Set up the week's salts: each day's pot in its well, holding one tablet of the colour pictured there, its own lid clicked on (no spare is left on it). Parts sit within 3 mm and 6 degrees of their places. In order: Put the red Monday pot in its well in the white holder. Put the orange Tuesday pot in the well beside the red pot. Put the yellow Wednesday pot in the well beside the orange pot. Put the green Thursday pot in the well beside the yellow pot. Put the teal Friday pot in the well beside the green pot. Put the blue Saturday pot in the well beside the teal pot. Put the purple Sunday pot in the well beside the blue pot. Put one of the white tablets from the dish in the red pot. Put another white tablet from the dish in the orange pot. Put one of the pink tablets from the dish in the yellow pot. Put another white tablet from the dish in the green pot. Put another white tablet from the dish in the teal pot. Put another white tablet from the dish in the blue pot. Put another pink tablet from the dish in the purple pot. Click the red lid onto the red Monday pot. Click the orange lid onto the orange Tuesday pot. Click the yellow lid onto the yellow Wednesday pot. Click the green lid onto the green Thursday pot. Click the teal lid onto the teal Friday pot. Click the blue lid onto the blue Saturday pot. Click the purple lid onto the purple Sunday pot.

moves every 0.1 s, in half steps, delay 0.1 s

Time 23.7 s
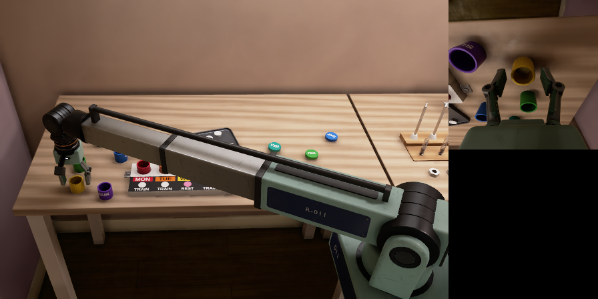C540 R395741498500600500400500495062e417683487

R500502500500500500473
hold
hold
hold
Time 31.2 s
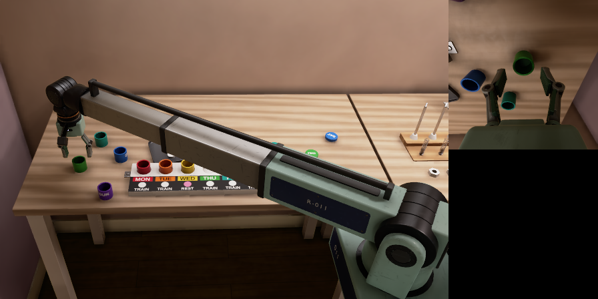C540 R392736522500600500400500495062e413678509

R500524497
hold
hold
R500502500500500500473
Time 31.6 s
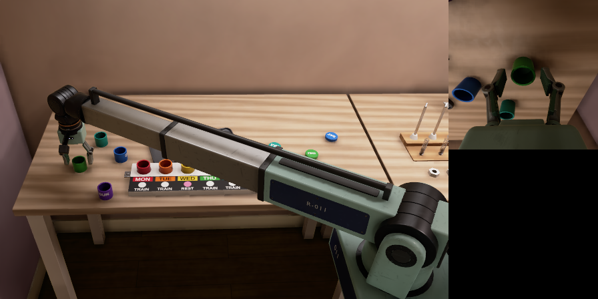C540 R391742521500600500400500495062e413683508

R500500500
hold
hold
hold
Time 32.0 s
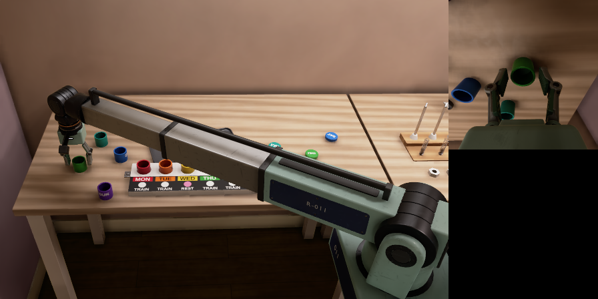C540 R391742521500600500400500495047e413683508

hold
hold
R500500500500500500492
hold
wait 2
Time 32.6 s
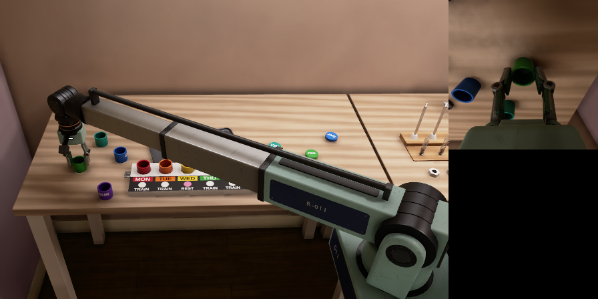C540 R391742521500600500400500495041e412683508

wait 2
R504480501
R513458500
R538434498
R568422497
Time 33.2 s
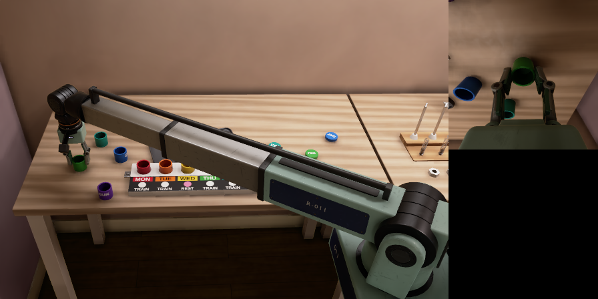C540 R392740521500600500400500495041e413682508

R602432497
R628450497
R643470494
R649484494500500500500
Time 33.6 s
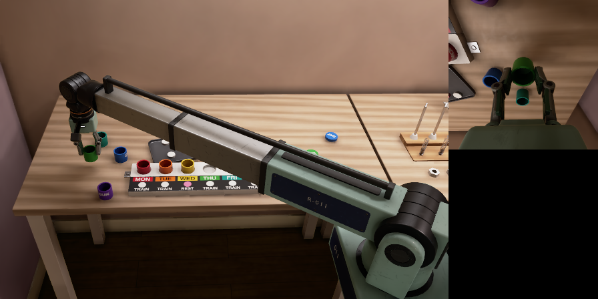C540 R405729521500600500400500495041e426672507

R651492494
R653494495
R653494495
R653494495
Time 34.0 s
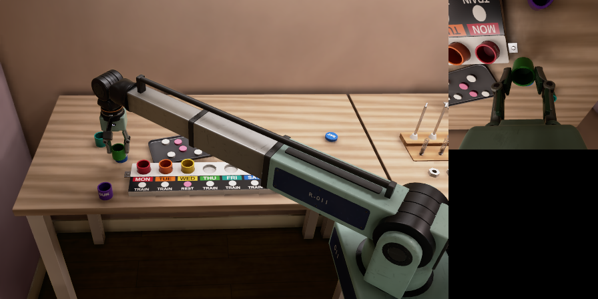C540 R428727520500600500400500495041e448670505

R653496495
R653496495
R653496495
R651494494
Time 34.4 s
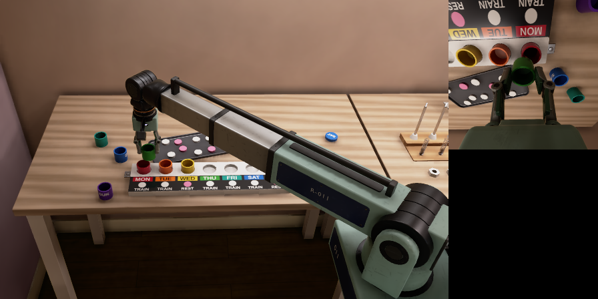C540 R451726519500600500400500495041e471670503

R651496494
R651496494
R649504494
R642512496
